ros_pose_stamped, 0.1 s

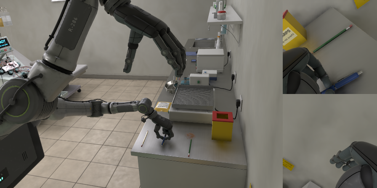R 710 23 1567, 0 0 -100, 100 0 0, 114, tips 18 -13 147, 25 124 148, 5 125 149, -15 125 145, -33 123 122. L 600 643 914, 0 0 -100, -100 -5 0, 0, tips 21 -44 127, 22 -65 129, 8 -53 75, -12 -51 67, -26 -50 61. Camera 854 -536 1747, -28 87 -40, 96 27 -7
right_pose: {position: {x: 0.7101, y: 0.0231, z: 1.5667}, orientation: {x: -0.707, y: -0.707, z: 0.002, w: 0.000}}
right_gripper: {position: 0.1142}
right_thumb: {thumb_x: 0.0177, thumb_y: -0.0126, thumb_z: 0.1470}
right_index: {index_x: 0.0251, index_y: 0.1241, index_z: 0.1484}
right_middle: {middle_x: 0.0047, middle_y: 0.1246, middle_z: 0.1491}
right_ring: {ring_x: -0.0149, ring_y: 0.1251, ring_z: 0.1447}
right_little: {little_x: -0.0334, little_y: 0.1229, little_z: 0.1224}
left_pose: {position: {x: 0.6003, y: 0.6428, z: 0.9139}, orientation: {x: 0.723, y: -0.691, z: 0.001, w: 0.001}}
left_gripper: {position: 0.0000}
left_thumb: {thumb_x: 0.0206, thumb_y: -0.0440, thumb_z: 0.1270}
left_index: {index_x: 0.0221, index_y: -0.0654, index_z: 0.1292}
left_middle: {middle_x: 0.0076, middle_y: -0.0534, middle_z: 0.0750}
left_ring: {ring_x: -0.0118, ring_y: -0.0509, ring_z: 0.0668}
left_little: {little_x: -0.0258, little_y: -0.0497, little_z: 0.0609}

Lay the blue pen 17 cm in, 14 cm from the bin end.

right_pose: {position: {x: 0.7096, y: 0.0228, z: 1.5670}, orientation: {x: -0.707, y: -0.707, z: 0.001, w: 0.000}}
left_pose: {position: {x: 0.5998, y: 0.6423, z: 0.9084}, orientation: {x: 0.723, y: -0.691, z: 0.002, w: 0.002}}
left_thumb: {thumb_x: 0.0207, thumb_y: -0.0430, thumb_z: 0.1270}
left_index: {index_x: 0.0221, index_y: -0.0663, index_z: 0.1292}
left_middle: {middle_x: 0.0076, middle_y: -0.0534, middle_z: 0.0749}
left_ring: {ring_x: -0.0119, ring_y: -0.0512, ring_z: 0.0666}
left_little: {little_x: -0.0249, little_y: -0.0489, little_z: 0.0615}
